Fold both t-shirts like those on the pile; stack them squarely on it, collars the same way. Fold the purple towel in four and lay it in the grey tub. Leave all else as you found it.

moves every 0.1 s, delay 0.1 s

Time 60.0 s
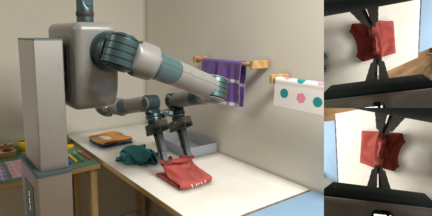C512 R532637645524589462451545575006e551550597 L505636628524589462549455425007e430589711

R495519506494500495500 L496520506493500495500
R496520505494500495500 L496521505493500495500
R496520504494500495500 L496520504493500495500
R497517503495499496500 L497517503494500496500
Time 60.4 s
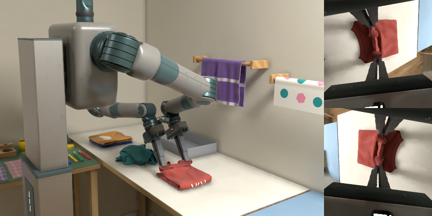C512 R530644648529584454454554571006e542553606 L503644630529584455546446429007e419590713

R497513502496499497500 L498513502496499497500
R499507500 L499507500
L499503499499500499500
hold
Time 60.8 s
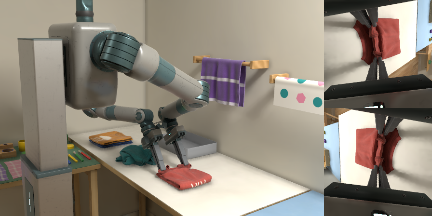C512 R530648649532581450456559568006e535557610 L503648631532581451545442432006e412591713

hold
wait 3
L500499498
R500499498 L501499497
hold
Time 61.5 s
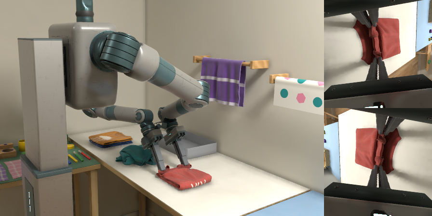C512 R530648649532581451456559568006e536557610 L503648631532581451544441432006e412591714

hold
hold
hold
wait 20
R499498500501500500511 L498499501501500501512
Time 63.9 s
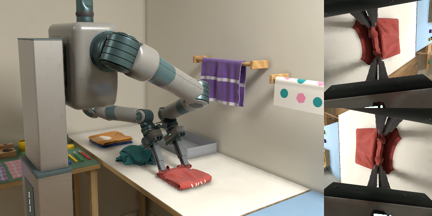C512 R530648649532581451456559568006e536557610 L503648631532581451544441432005e412591713

R498498502502501501523 L497498503502500501524
R496497506503501502500 L495498506504500502500
R494498508505501504500 L493498508506500504500
R492499510507500505500 L492500510507500505500
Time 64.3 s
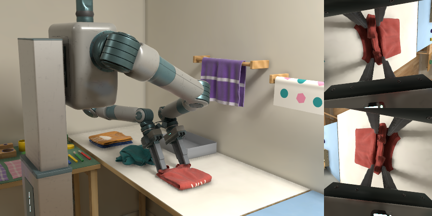C512 R529648650531582452456557569029e536557610 L502648632531582452545443431029e412591714

R492501510509500506500 L492501510508500506500
R492502511509500506500 L492502511509500506500
R492502511509500506503 L492501511509500506503
R491502512509500506500 L491501512509500506500
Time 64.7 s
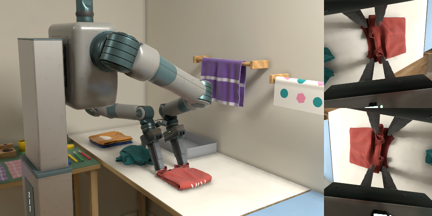C512 R527648654526588460452548574029e538556608 L499648636526588460548452426029e415589715

R491501512509500506500 L490501513509500506500e512493503
R490501513510500506500 L490501513510500506500e513493503
R490500514510500506500 L490501513510500506500
R489500514509500506500 L490500513509500506500
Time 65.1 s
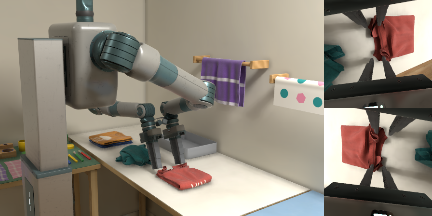C512 R524649658519593470449536578032e541557605 L496649641520593470551464422032e418587716

R490499514509500506500 L490499514509500506500
R491499512508500505500 L491500513508500505500
R493499509506500503500 L493500510506500504500
R495499505504500502500 L496499506
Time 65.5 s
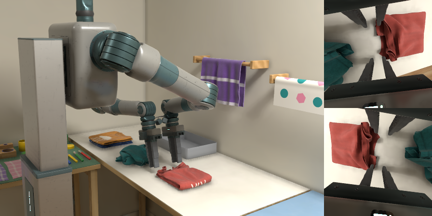C512 R520649664513597480447524582032e542557602 L493649646513597480553476419032e422586716

L498499502502500501500
hold
hold
hold
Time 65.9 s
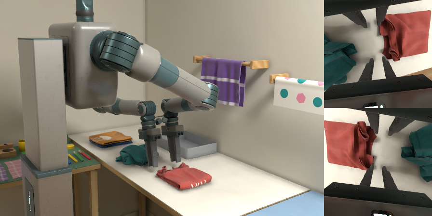C512 R519649665511598483447520582032e543558602 L492649648511598483554480418032e422586716

hold
R503490499501502500500 L499492498501500501500
R507480499502504501505 L498483497502500502505
R512466498505507502500 L497470495504500503500
R516458495506509503507e526478480 L497463494506501504503
